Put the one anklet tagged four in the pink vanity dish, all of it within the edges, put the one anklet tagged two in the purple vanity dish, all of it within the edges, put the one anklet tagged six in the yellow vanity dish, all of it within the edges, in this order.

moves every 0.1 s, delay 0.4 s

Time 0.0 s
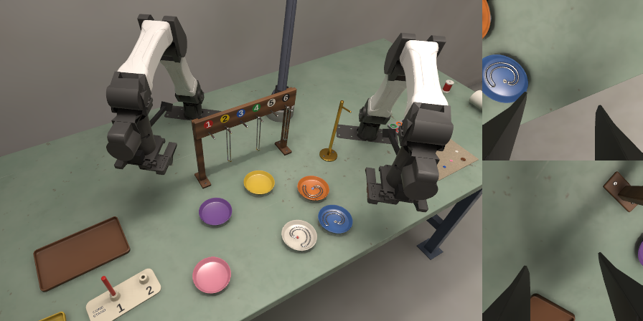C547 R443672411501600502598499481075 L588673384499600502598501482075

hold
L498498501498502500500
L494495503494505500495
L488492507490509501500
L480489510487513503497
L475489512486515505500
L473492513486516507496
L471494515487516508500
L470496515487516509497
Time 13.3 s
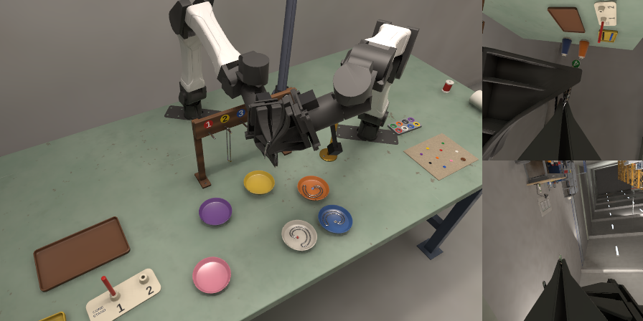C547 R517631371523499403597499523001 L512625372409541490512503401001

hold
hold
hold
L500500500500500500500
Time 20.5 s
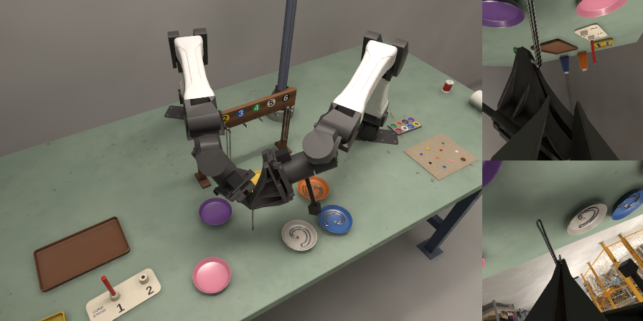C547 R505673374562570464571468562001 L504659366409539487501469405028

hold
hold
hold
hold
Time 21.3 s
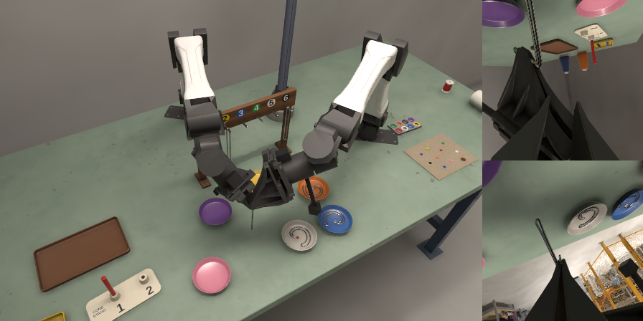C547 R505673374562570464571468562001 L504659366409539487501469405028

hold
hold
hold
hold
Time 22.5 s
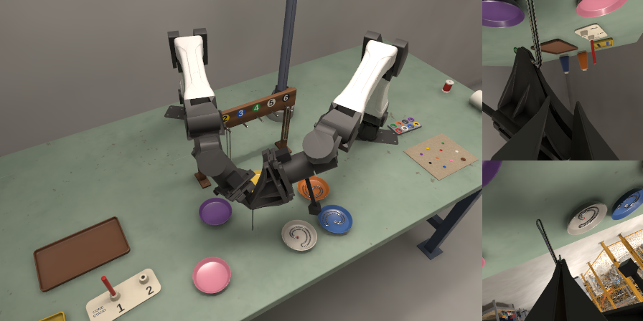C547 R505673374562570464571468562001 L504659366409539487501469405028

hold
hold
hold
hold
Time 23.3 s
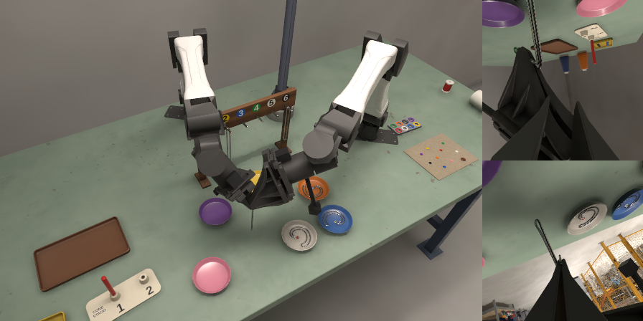C547 R505673374562570464571468562001 L504659366409539487501469405028

hold
hold
hold
hold
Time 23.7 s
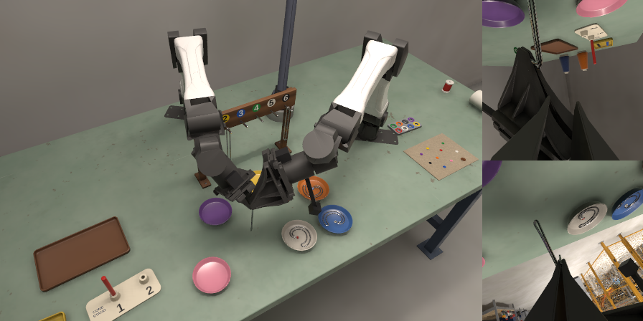C547 R505673374562570464571468562001 L504659366409539487501469405028

hold
hold
R494491493 L508492511
R488490494494502501500 L516492513504503501500
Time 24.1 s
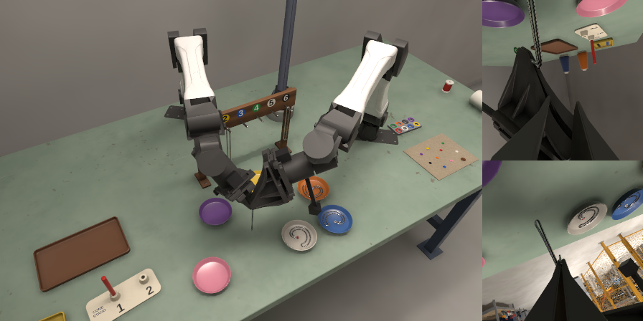C547 R505673374562569464571468562001 L504659366409539487501469405028

R479487495492503501500 L525493519506505502500
R471485494491504502500 L531495524509507502500
R467482488489506504500 L529500535513509502500
R468481480488507505500 L521503544515511502500
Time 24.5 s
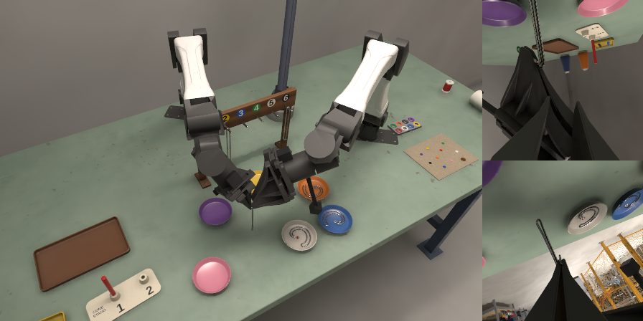C547 R504673373562569463572469562001 L506658368408538488500470404028

R470481472487507506500 L510506554517512501500
R472482467487507507500 L500505557518513500500
R476480460487508508500 L492505555517513499500
R480485455487508508500 L483505554517513499500
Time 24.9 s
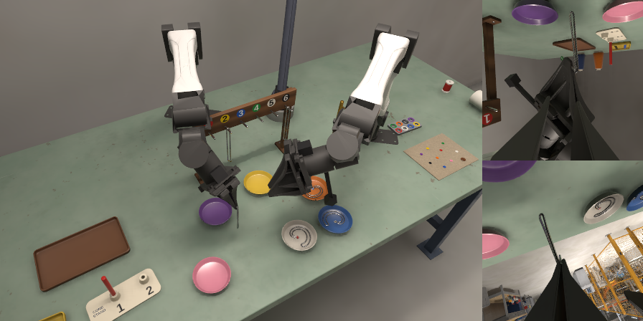C547 R492669369556567451578480560001 L516659381407537507487488402028

R482494456490508508500 L475505553518514497500
R484502461493507508500 L471505549518513495500
R485506464494507508500 L472506537516511495500
R487507469495506507500 L478504525512508496500
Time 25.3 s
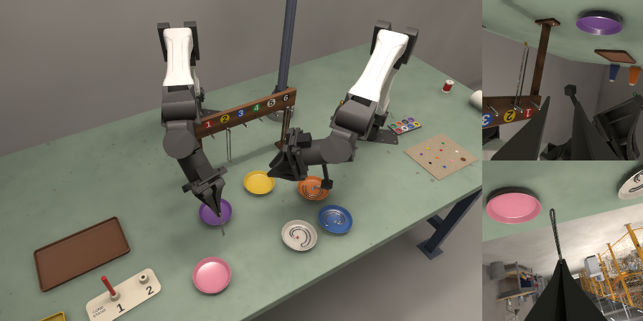C547 R485662357545564438583494555001 L513662398410535527474507404028

R489507475497504505500 L486502514507506497500
R492506482498502504500
R495505490499501502500
L497500502
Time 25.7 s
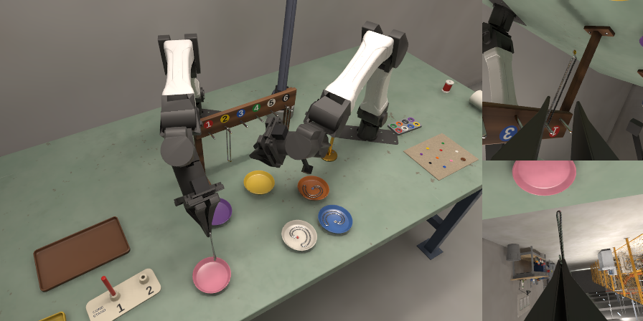C547 R481663345534562429588506548001 L504663413417533546461526411028

hold
hold
hold
hold
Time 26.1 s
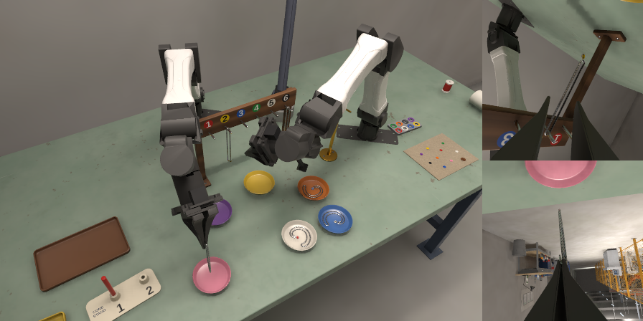C547 R479663341532561428588509547001 L503663414419533548460528413028

hold
hold
hold
hold
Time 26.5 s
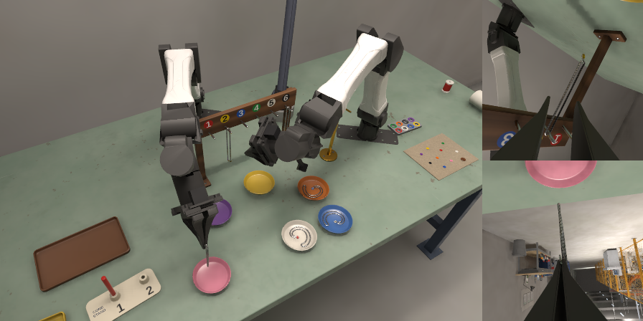C547 R479663341532561428588509546001 L503663414419533548460528413028

hold
hold
hold
hold
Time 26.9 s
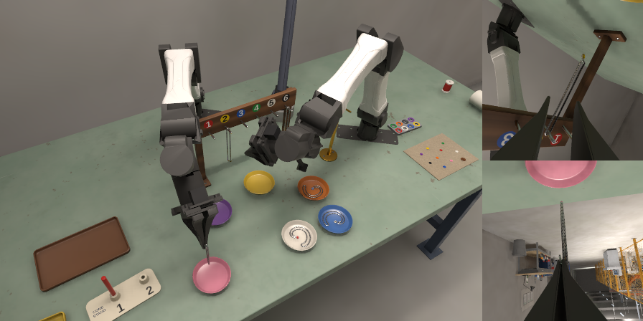C547 R479663341532561428588509546001 L503663414419533548460528413028

hold
hold
hold
hold
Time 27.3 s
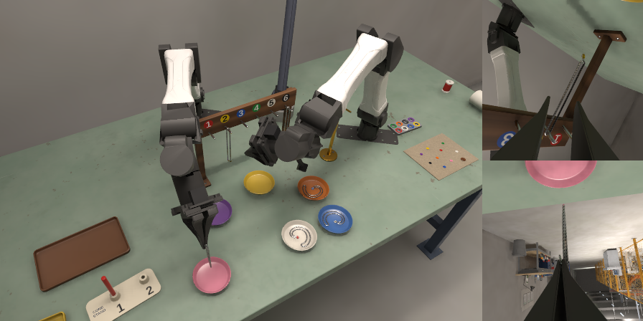C547 R479663341532561428588509546001 L503663414419533548460528413028

hold
hold
hold
hold
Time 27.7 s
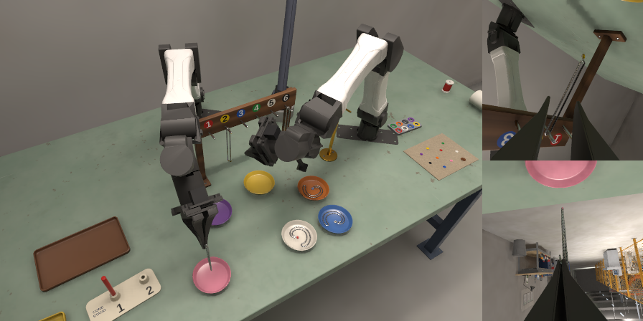C547 R479663341532561428588509546001 L503663414419533548460528413028

hold
hold
hold
hold
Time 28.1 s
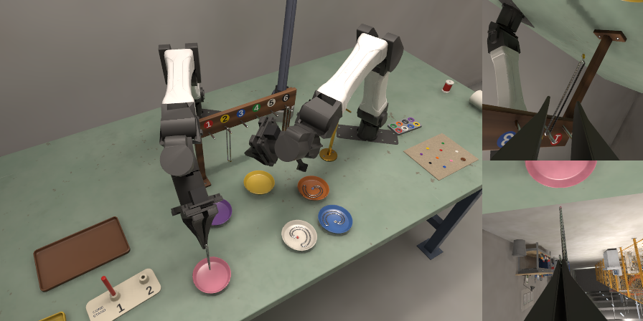C547 R479663341532561428588509546001 L503663414419533548460528413028

hold
hold
hold
hold
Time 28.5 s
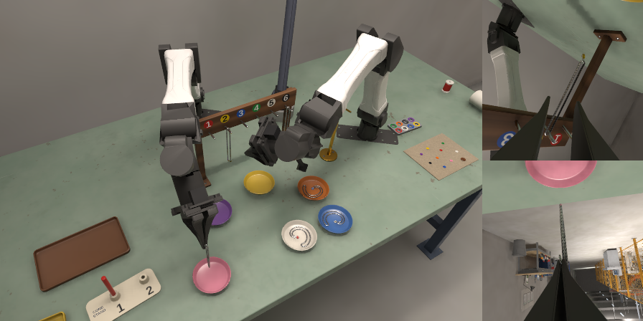C547 R479663341532561428588509546001 L503663414419533548460528413028

hold
hold
hold
hold
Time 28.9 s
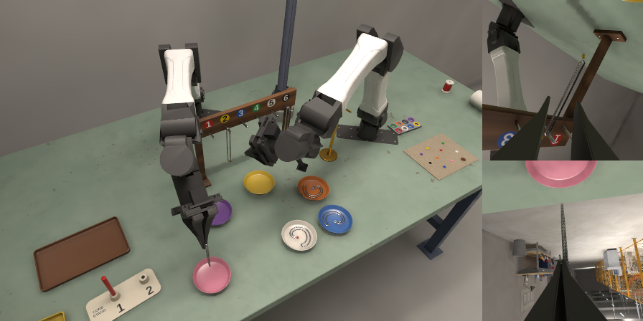C547 R479663341532561428588509546001 L503663414419533548460528413028

hold
hold
hold
hold
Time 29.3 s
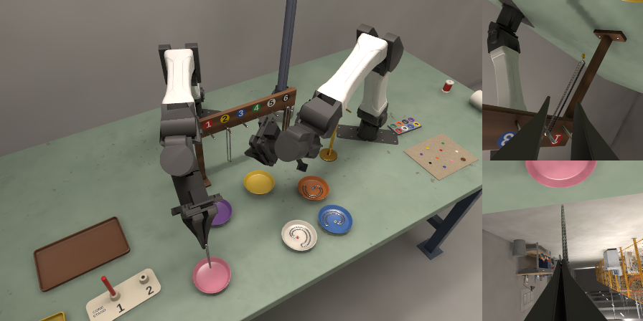C547 R479663341532561428588509546001 L503663414419533548460528413028

hold
hold
hold
hold
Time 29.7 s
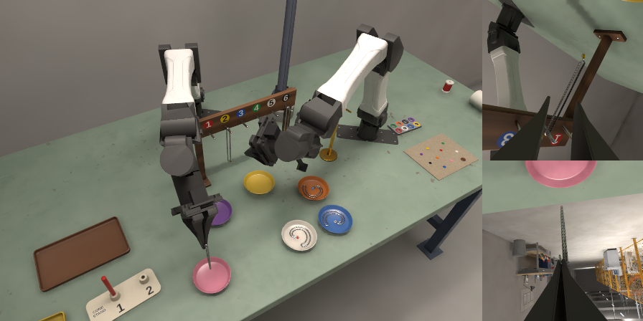C547 R479663341532561428588509546001 L503663414419533548460528413028

hold
hold
hold
hold
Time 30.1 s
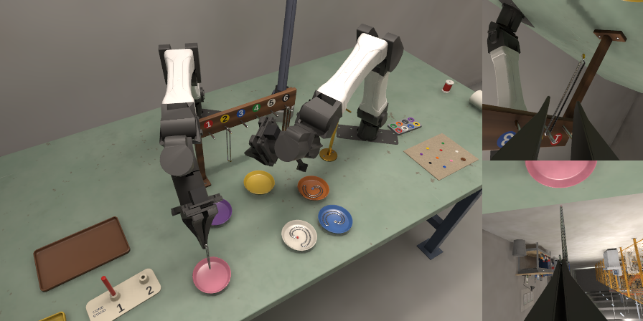C547 R479663341532561428588509546001 L503663414419533548460528413028

hold
hold
hold
hold
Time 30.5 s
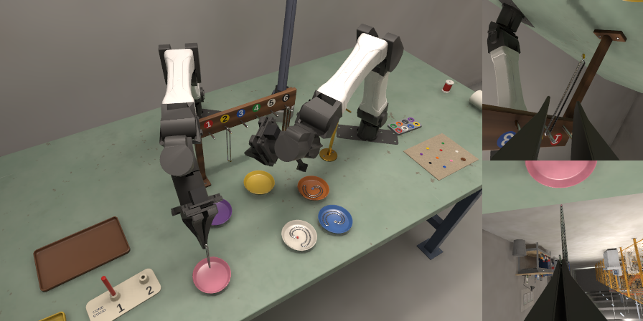C547 R479663341532561428588509546001 L503663414419533548460528413028

hold
hold
R497505497
hold
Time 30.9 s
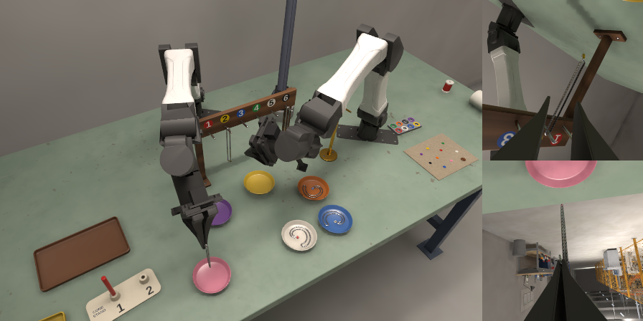C547 R479663341532561428588509546001 L503663414419533548460528413028

hold
hold
hold
hold
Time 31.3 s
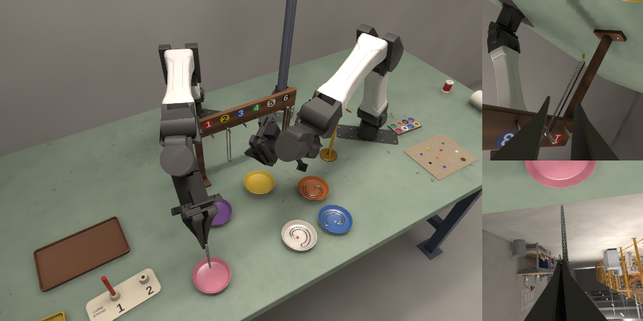C547 R479663341532561428588509546001 L503663414419533548460528413028

hold
hold
hold
hold
hold
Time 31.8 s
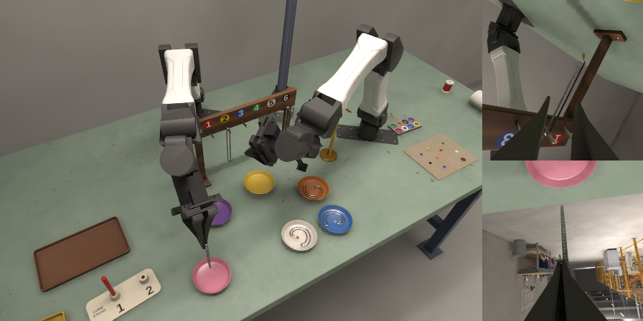C547 R479663341532561428588509546001 L503663414419533548460528413028

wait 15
R499512499501501502500
R501519501503501502500
R500530504505501502500
R502536506506500502500
R503541506507499502500
R503540503507499502500
R503538501506499502500
R503536501506499502500
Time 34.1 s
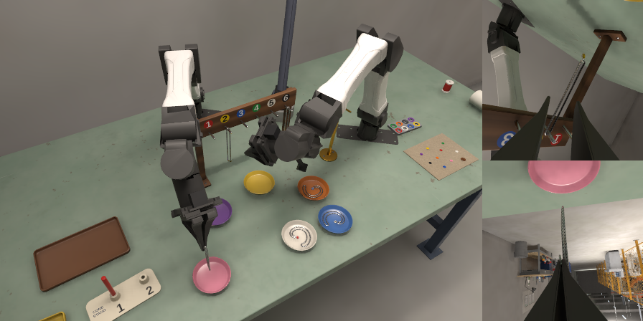C547 R480670342531564430588508546001 L503663414419533548460528413028

R502535502505499502500
R502534501505499502500
R502532501505499502500
R502529500504500502500
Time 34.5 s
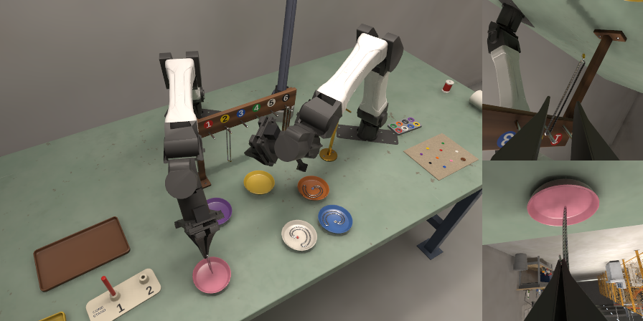C547 R480681343531569435588505548001 L503663414419533548460528413028

R502524499503500502500
R502517498502499502527
hold
hold
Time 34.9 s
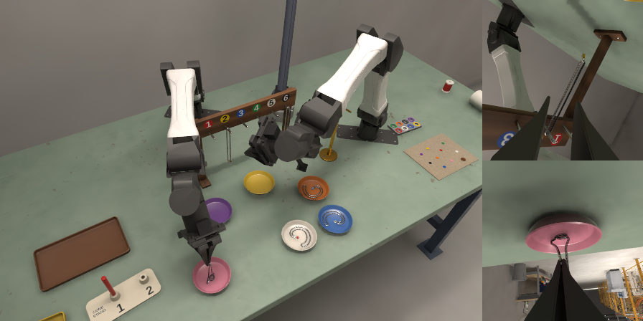C547 R480690344530573439588504548001 L503663414419533548460528413028

R501505499
hold
hold
hold
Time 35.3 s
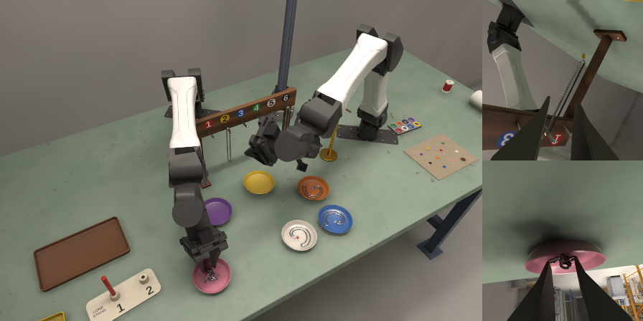C547 R480694344530575441587503548028 L503663414419533548460528413028

hold
hold
hold
hold
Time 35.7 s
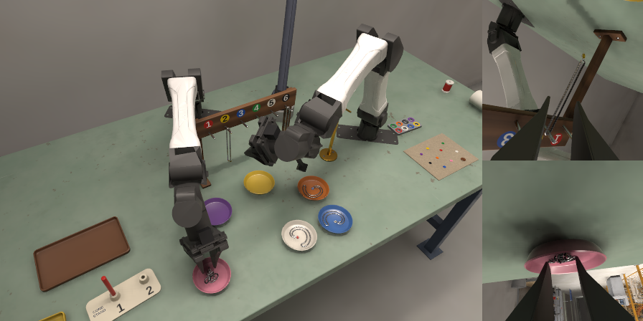C547 R480694344530575441587503548028 L503663414419533548460528413028

hold
hold
hold
hold
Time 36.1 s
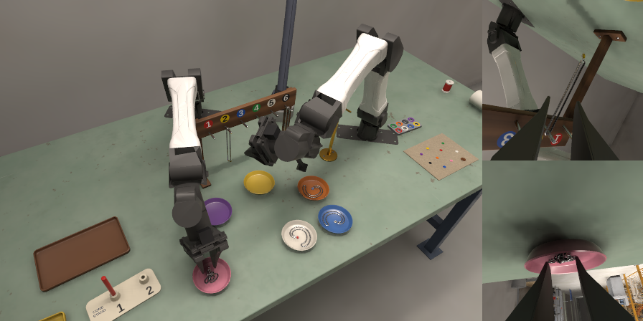C547 R480694344530575441587503548028 L503663414419533548460528413028

hold
hold
hold
hold
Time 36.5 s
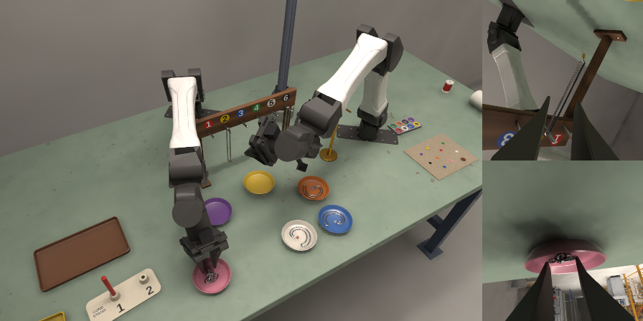C547 R480694344530575441587503548028 L503663414419533548460528413028

hold
hold
hold
hold
